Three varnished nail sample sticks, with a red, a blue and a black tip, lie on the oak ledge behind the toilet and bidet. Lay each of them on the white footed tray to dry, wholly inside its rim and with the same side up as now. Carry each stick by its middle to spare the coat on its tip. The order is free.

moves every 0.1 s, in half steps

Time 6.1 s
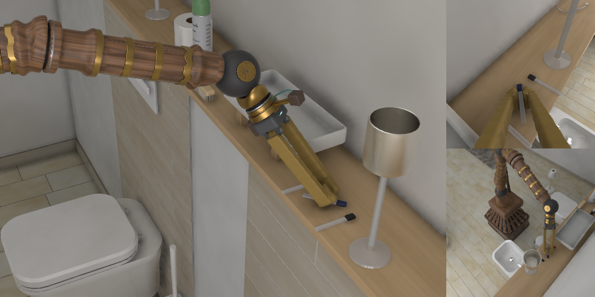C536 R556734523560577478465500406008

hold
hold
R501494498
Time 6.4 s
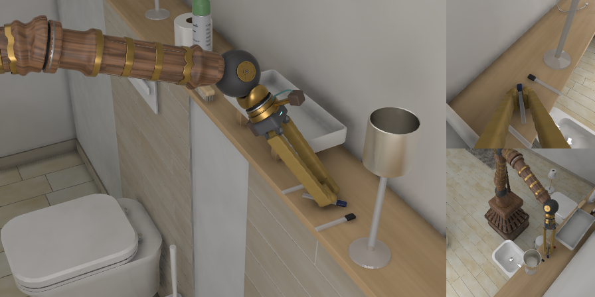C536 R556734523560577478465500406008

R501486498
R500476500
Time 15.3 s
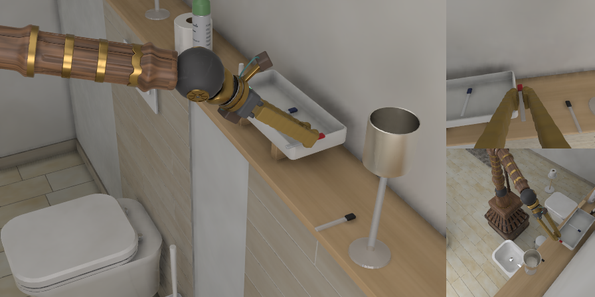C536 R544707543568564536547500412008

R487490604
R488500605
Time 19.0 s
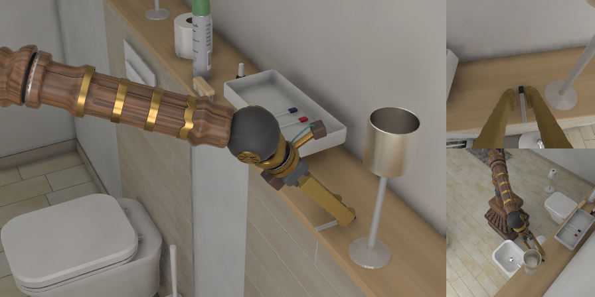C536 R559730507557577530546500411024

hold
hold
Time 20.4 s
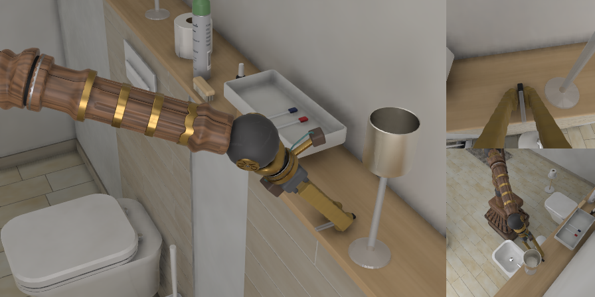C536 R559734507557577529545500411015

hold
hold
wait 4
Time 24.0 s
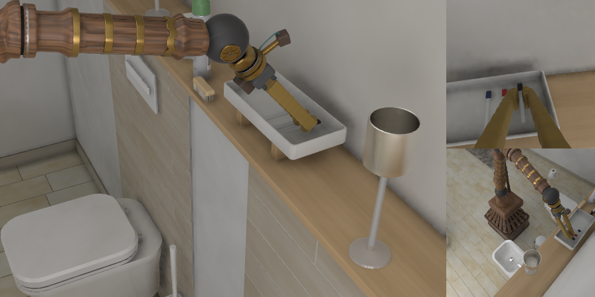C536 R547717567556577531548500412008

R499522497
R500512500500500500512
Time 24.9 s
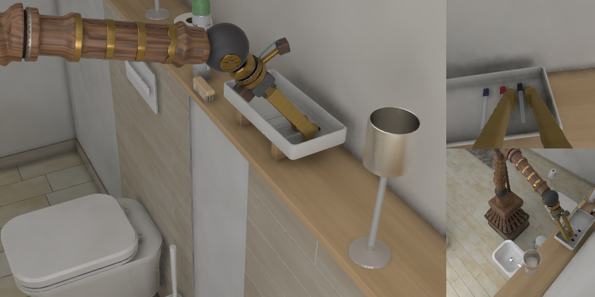C536 R547720566556577531548500412020

R497482498
R492464494500500500540
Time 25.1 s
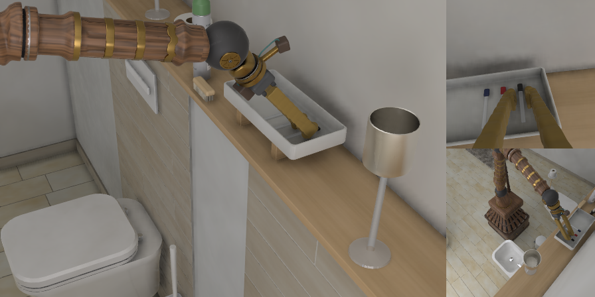C536 R546719566556577531548500412020

R483442489
R471430483
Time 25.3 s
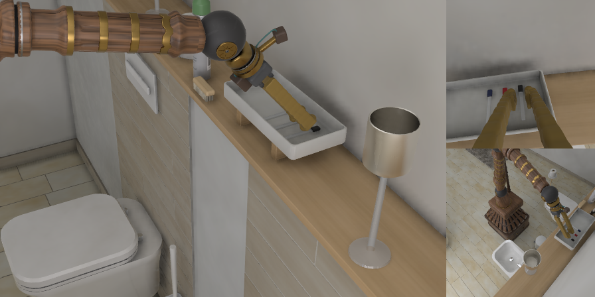C536 R544711565556577531548500412020

R449426471
R432430462
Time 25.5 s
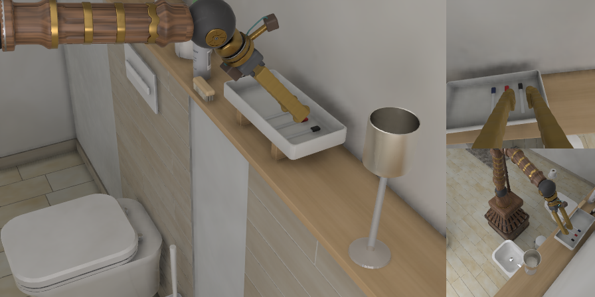C536 R538703561556577531548500412029

R417442455
R413450454
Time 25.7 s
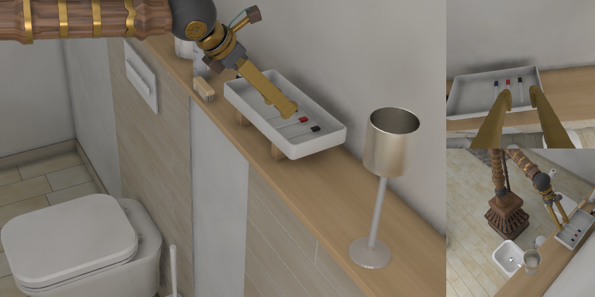C536 R529698556557576531548500412047

R419460456
R432468462
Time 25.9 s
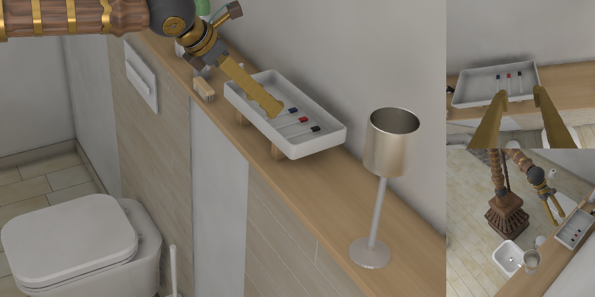C536 R520694552557576531548500412060

R448476470
R463482480
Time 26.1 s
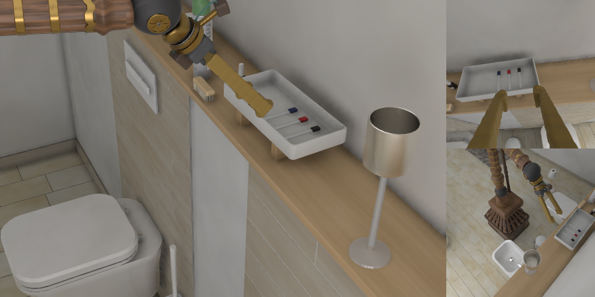C536 R515691549557576531548500412060

R481490490
hold
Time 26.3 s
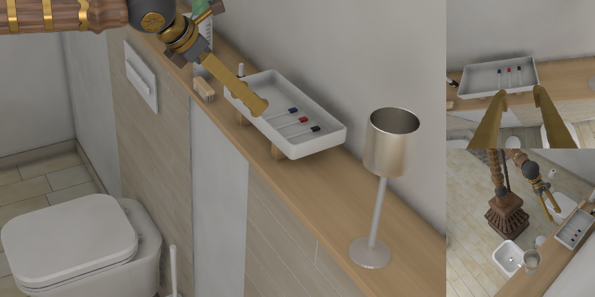C536 R514690548556576531548500412060

hold
hold
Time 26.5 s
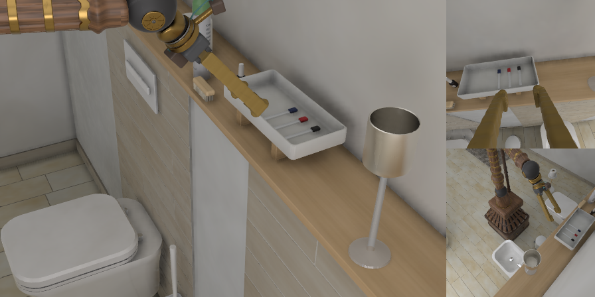C536 R514690548556577531548500412060

R500500500
hold
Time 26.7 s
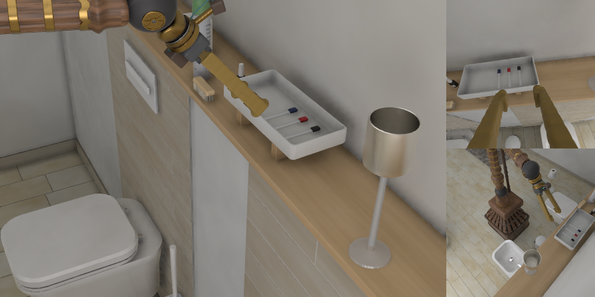C536 R514690548556577531548500412060

hold
hold
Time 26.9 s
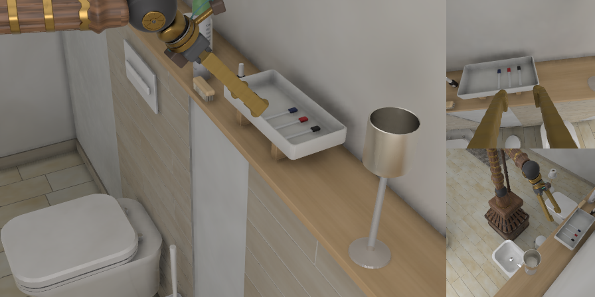C536 R514690548556577531548500412060

hold
hold
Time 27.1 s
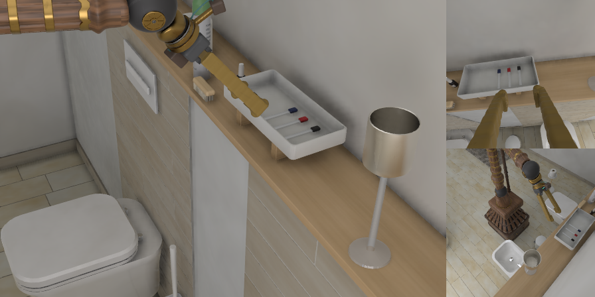C536 R514690548556577531548500412060

done
